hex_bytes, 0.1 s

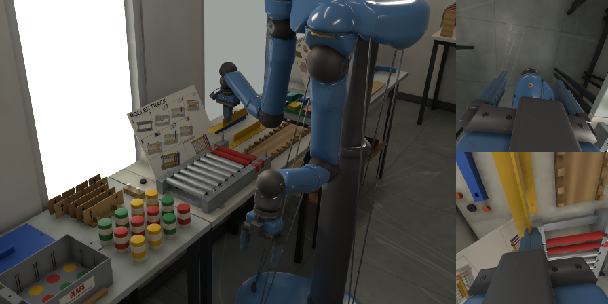R 13 933 2076, 0 100 0, 81 0 -58, 3. L 102 934 1142, -11 99 -13, -77 0 63, 94. Base. Camera 1081, 1 47 88, 100 -2 0

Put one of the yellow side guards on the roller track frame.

6AA8277F9800800800FFC800800800800800800000800800800
